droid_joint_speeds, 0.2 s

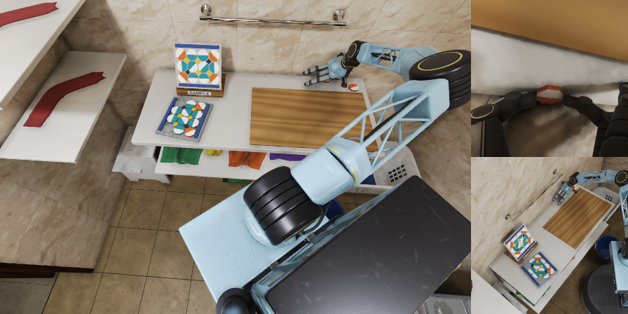R joints 92 75 52 74 -51 34 -102, 525 -774 9, 43 -15 -89, 43 90 6, 44, tips 0 -35 158, 30 124 157, 0 33 160, -30 124 157. Torso joints 541. Camera -5 167 854, 40 -26 -88, -55 -84 0

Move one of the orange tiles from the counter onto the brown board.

[0.00, 0.00, 0.00, 0.00, 0.00, 0.00, 0.00, 0.81, 0.000, -0.016, 0.008, 0.000, -0.034, 0.024, 0.000, -0.010, -0.007, 0.000, -0.030, 0.025, 0.000]
